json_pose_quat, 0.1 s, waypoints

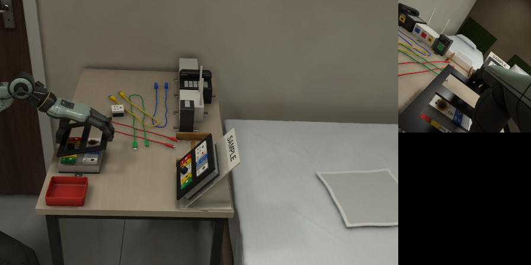R 388 314 88, 18 13 -98, 82 52 22, 115, tips 21 -31 137, 28 140 140, 6 140 142, -16 139 138. Base. Camera 1308 -698 1013, -38 74 -55, 87 49 6
{"arm": {"position": [0.388, 0.314, 0.088], "rotation": [0.047, 0.479, 0.871, 0.100], "gripper": 0.115, "thumb": [0.021, -0.031, 0.137], "index": [0.028, 0.140, 0.140], "middle": [0.006, 0.140, 0.142], "ring": [-0.016, 0.139, 0.138]}, "base": [0.000, 0.000, 0.000]}

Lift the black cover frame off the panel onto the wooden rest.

{"arm": {"position": [0.425, 0.344, 0.100], "rotation": [0.046, 0.478, 0.867, 0.130], "thumb": [0.017, -0.028, 0.138], "index": [0.027, 0.127, 0.145], "middle": [0.005, 0.133, 0.143], "ring": [-0.015, 0.131, 0.141]}}
